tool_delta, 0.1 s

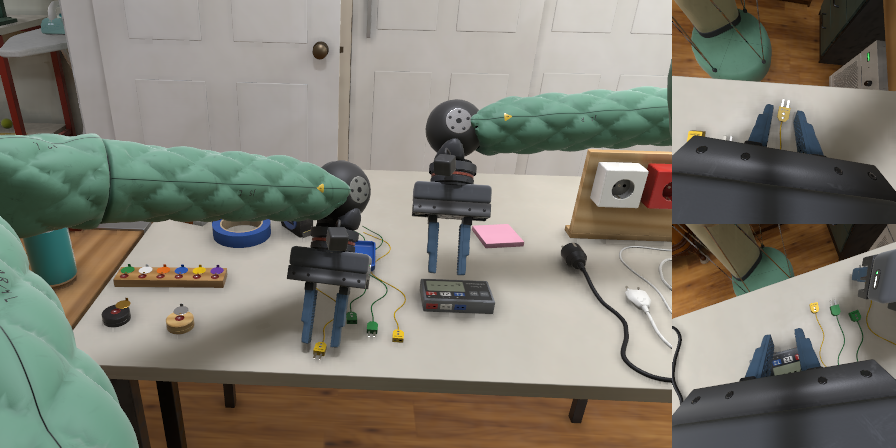R 170 424 699, -7 83 -56, -99 0 12, 30. L -12 495 622, -11 83 -55, -98 0 20, 30. Camera 516, 1 46 89, 100 -2 0

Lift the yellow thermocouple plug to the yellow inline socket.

R500500500 L496500506500500500500
